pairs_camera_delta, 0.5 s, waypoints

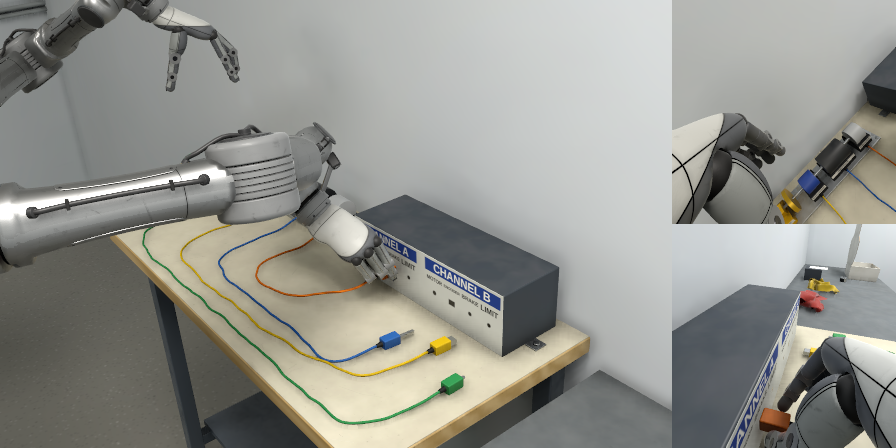R 81 76 1255, 50 62 61, 52 34 -78, 12, tips 15 31 134, 16 70 136, 7 47 78, -11 43 71. L -256 -275 1416, 8 89 46, -93 23 -29, 104, tips 9 10 133, 25 -112 135, 7 -113 135, -11 -113 131. Camera 703, -8 -88 -46

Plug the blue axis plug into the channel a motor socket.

R: position x=-19 y=-15 z=-34 rotation rx=+0.0 ry=+0.7 rz=+0.3 grip=+2 thumb thumb_x=+0 thumb_y=-2 thumb_z=+1 index index_x=+0 index_y=+2 index_z=+0 middle middle_x=+0 middle_y=+0 middle_z=+2 ring ring_x=+0 ring_y=+1 ring_z=+0 | L: position x=+0 y=+0 z=+0 rotation rx=+0.1 ry=+0.0 rz=+0.0
